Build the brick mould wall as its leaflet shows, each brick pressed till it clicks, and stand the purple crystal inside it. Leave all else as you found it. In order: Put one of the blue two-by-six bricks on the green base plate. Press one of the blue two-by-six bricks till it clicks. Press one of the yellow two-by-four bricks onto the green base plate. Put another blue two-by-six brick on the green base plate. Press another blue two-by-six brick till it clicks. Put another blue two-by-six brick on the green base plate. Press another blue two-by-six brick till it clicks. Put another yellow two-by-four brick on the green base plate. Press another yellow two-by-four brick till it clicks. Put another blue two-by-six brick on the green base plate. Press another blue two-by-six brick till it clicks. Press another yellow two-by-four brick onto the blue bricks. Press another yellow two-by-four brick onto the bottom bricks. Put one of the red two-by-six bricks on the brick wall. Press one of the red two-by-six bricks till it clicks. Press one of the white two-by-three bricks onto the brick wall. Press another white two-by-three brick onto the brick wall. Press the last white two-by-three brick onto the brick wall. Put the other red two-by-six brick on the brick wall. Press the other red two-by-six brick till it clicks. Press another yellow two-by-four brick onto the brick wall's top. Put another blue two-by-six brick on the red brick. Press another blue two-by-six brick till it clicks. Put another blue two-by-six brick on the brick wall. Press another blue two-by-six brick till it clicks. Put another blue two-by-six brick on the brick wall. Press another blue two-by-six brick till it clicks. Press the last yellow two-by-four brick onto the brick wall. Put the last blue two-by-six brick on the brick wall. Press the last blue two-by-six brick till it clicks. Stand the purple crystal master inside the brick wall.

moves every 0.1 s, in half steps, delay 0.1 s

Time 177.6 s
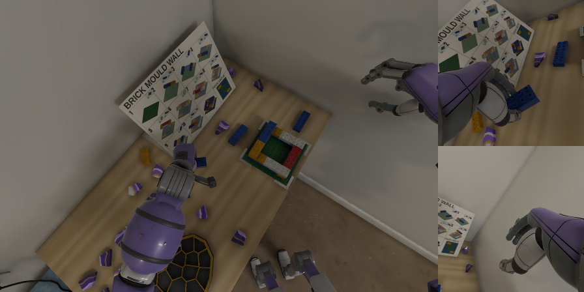C569 R579592310476582553466442574039t515520624i524574625m506574626r490540566e671589254 L475662293500600500505500400025t515474624i524433625m507434625r490457556e452615197

L632498507500538498500e518496548
R500502500 L628502507500536498500
L632502509500538498500
L630504507500538500500
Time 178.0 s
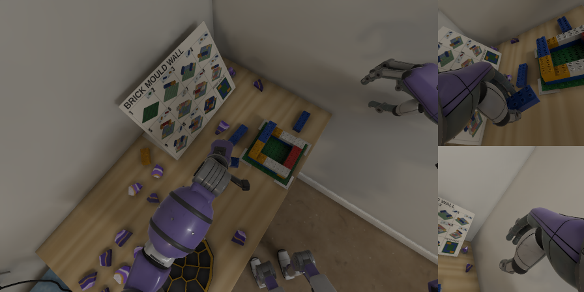C569 R579592310476582553466442574039t515520624i524574625m506574626r490540566e671589254 L503662294500600500479500402025t515474624i524433625m507434625r490457556e456615208

L630508507500536500500e542504570
L620514508500534498500e544506563
L608524508500530498500e545514557
L587536504500524498500e540520546
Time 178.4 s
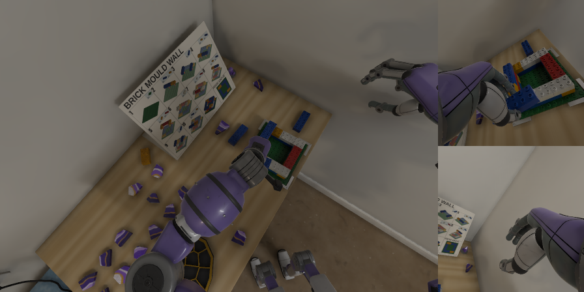C569 R579592310476582553466442574039t515520624i524574625m506574626r490540566e671589254 L530663296500600499454499411025t515474624i524433625m507434625r490457556e465616222

L547544503500514500500
L516546500
L502530500
hold
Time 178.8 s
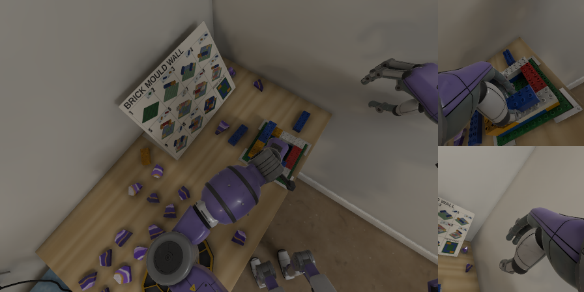C569 R579592310476582553466442574039t515520624i524574625m506574626r490540566e671589254 L542672297500600499443499418025t515474624i524433625m507434625r490457556e471621229

L498500500
hold
hold
L496500500502500498500
L492502501
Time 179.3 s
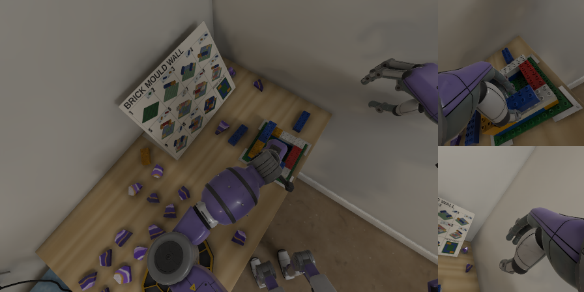C569 R579592310476582553466442574039t515520624i524574625m506574626r490540566e671589254 L542673296500600499444500417025t515474624i524433625m507434625r490457556e470622228

L494504501
L498506500
L500506500
L500506500
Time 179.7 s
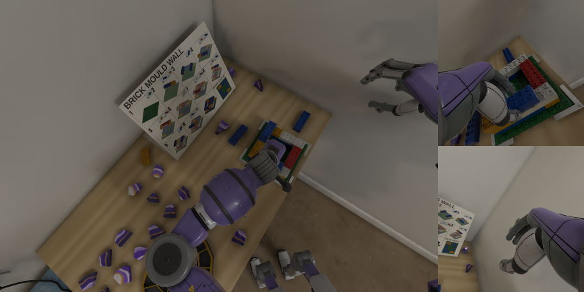C569 R579592310476582553466442574039t515520624i524574625m506574626r490540566e671589254 L541674297501600500444501417025t515474624i524433625m507434625r490457556e470622227

L500512500
L498516498498500502500
L498510498
L498504500500500500500
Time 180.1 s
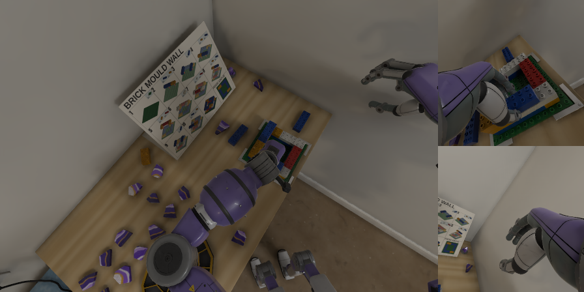C569 R579592309476582553466442574039t515520624i524574625m506574626r490540566e671589254 L541675297501600500444501417025t515474624i524434625m507433625r490457556e470623227

hold
hold
L500504500
hold
Lt502473491i498514496m499514495
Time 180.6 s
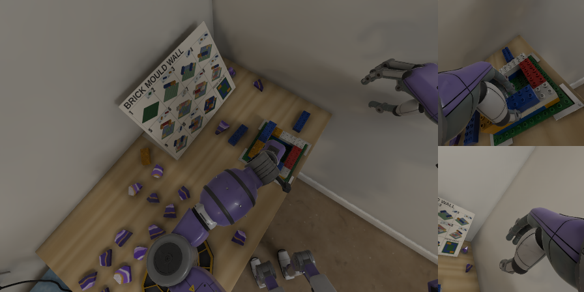C569 R579592309476582553466442574039t515520624i524574625m506574626r490540566e671589254 L541675297501600500444501417026t515474624i524433625m507433625r490457556e470623227

L498502500t501490498i499505499m500505499
L498500500t500501500i500499500m500499500
Lt500501500i500499500
L500496500t500501500i500498500m500498500
L500482500t500502500i500498500m500498500
L500466498t500506500i500495500m500495500r500501502
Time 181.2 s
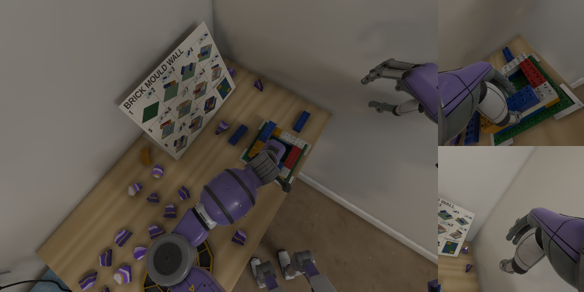C569 R579592310476582553466442574039t515520624i524574625m506574626r490540566e671589254 L541674297501600500444501417031t515477624i524431626m507431626r490457556e470623227

L495468491r500501505
L488480483t500503500i499497500r500503506
L483494476t499500500r500502507
L483502474t500499500
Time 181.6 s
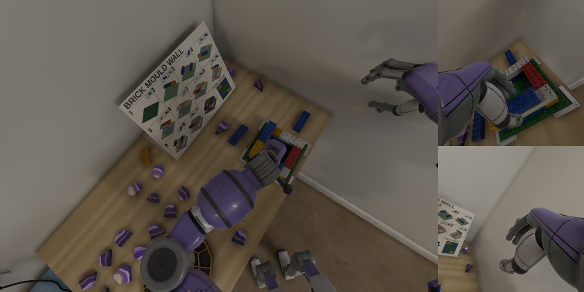C569 R579592310476582553466442574039t515520624i524574625m506574626r490540566e671589254 L539669294501600500444501417040t515482624i524426626m507426626r490459561e468620226

L488508481498500502500r500500503
L495514493
L498524498496500502500r500500501e502502502
L498532498494500503500e504504504
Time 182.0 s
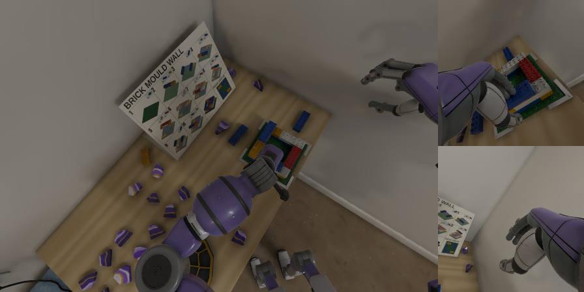C569 R579592309476582553466442574039t515520624i524574625m506574626r490540566e671589254 L537671291500600500444500417038t515481624i523427625m507427625r490460565e466620223

L493540495493500505500e504510504
L493550493491498505500m499498501e504516504
L491550493489498505500i500497501
L491544493i501496501m500497503
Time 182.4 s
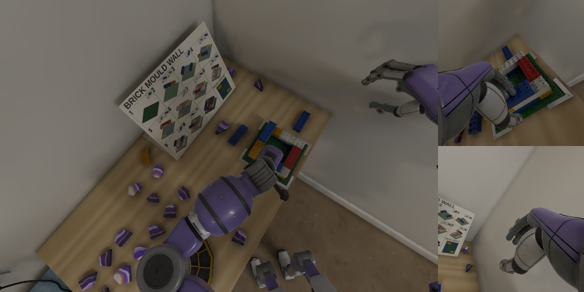C569 R579592309476582553466442574039t515520624i524574625m506574626r490540566e671589254 L537672291500600500444500417037t515481624i523429624m506428623r490460566e466621223

hold
Li501495502
Lm500496504
Li501494502
L493542495t500503500i501490501m499492504
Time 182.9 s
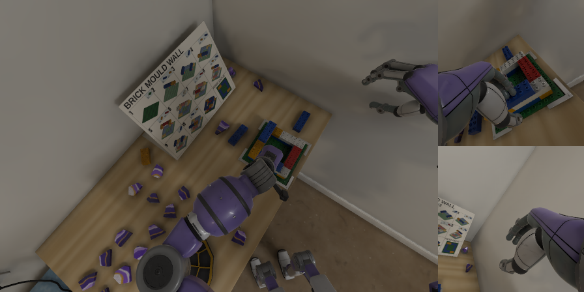C569 R579592309476582553466442574039t515520624i524574625m506574626r490540566e671589254 L537672291500600500444500417037t515481624i523429625m507428624r490460566e466621223

L496522496494500503500t500506500i501486501m499487504
L498498502498498500500i501484501m499486504
L494478515500488500500i501484500m499486504
L487462530498474500500m500490502
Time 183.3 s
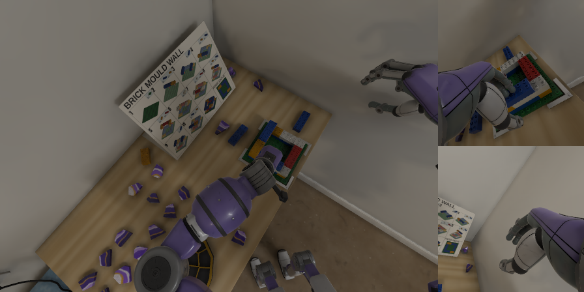C569 R579592309476582553466442574039t515520624i524574625m506574626r490540566e671589254 L536670292501600501447501415055t515486624i524416626m506416628r490460566e466620222

L477466545498454500500i500499500m500498500
L466478556498436502500i499507500m501505498e521482528
L461490563500428502500i499508500m501507498e528488533
L463498561500432500500m500505498e532494535
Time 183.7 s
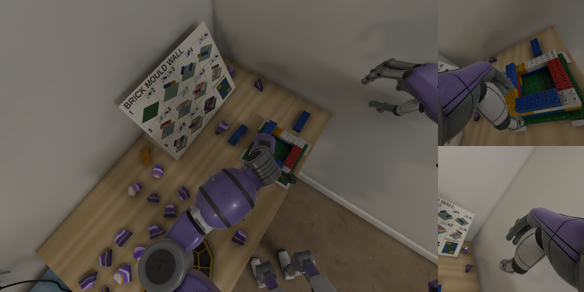C569 R579592309476582553466442574039t515520624i524574625m506574626r490540566e671589254 L531665301500600500479500402055t515487624i524417626m506416627r490460566e468618226

L476502539500456500500i500502500
hold
hold
hold
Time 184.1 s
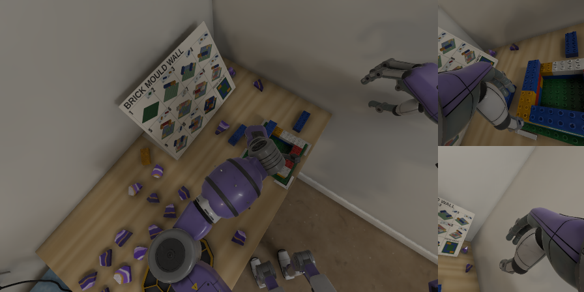C569 R579592310476582553466442574039t515520624i524574625m506574626r490540566e671589254 L527665308501600500504500400052t515487624i524420625m506420625r490460566e473617231

L483506526500470502500t500499500i500501500m500501500
L466512554500440502500t500496500i500502500m500502500
L461520565500428500500t500499500i500501500m500501500
L461526565500428500500
